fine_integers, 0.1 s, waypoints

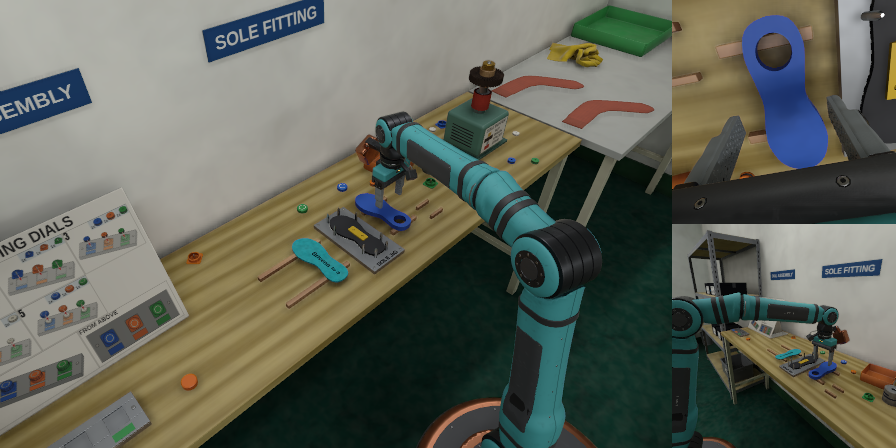R 623 -358 86, 0 0 -100, 23 97 0, 76. Camera 176 638 976, 39 -62 -68, -85 -53 -1
62252,-35750,8554,3698,31172,44,7575

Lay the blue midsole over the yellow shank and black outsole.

62247,-35761,7954,3697,31179,22,7575
